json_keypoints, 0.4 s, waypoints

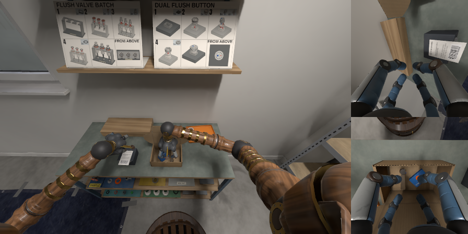R 567 -14 121, 4 2 -100, 80 60 5, 64, tips 0 -42 178, 42 0 178, 0 42 178, -42 0 178. L 626 309 234, 68 8 -73, -60 -51 -62, 32, tips 0 26 179, 25 0 178, 0 -26 179, -26 0 179. Base. Camera 118 -8 916, 71 -9 -69, -13 -99 0
{"right": {"points": [562.1, -16.2, 240.4, 533.6, -39.0, 118.7, 600.6, 11.5, 122.5], "thumb": [0.0, -42.0, 177.7], "index": [42.3, 0.0, 177.8], "middle": [0.4, 41.6, 177.7], "ring": [-42.3, -0.4, 178.0]}, "left": {"points": [544.9, 298.6, 321.7, 610.7, 295.6, 218.1, 641.8, 322.0, 250.1], "thumb": [0.0, 25.6, 178.9], "index": [25.5, 0.0, 178.4], "middle": [0.0, -25.8, 178.8], "ring": [-25.7, 0.0, 178.8]}, "base": [0.0, 0.0, 0.000]}

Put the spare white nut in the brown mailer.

{"right": {"points": [520.3, -141.4, 311.1, 530.8, -160.0, 185.3, 593.4, -105.9, 212.6], "thumb": [0.0, -43.3, 178.8], "index": [43.6, 0.0, 178.9], "middle": [0.4, 43.5, 178.7], "ring": [-43.4, -0.4, 178.8]}, "left": {"points": [544.9, 298.0, 322.0, 610.6, 295.2, 218.4, 641.8, 321.5, 250.4], "thumb": [0.0, 25.8, 178.9], "index": [25.8, 0.0, 178.6], "middle": [0.0, -26.2, 178.4], "ring": [-26.0, 0.0, 178.4]}, "base": [-0.2, 0.2, 0.000]}
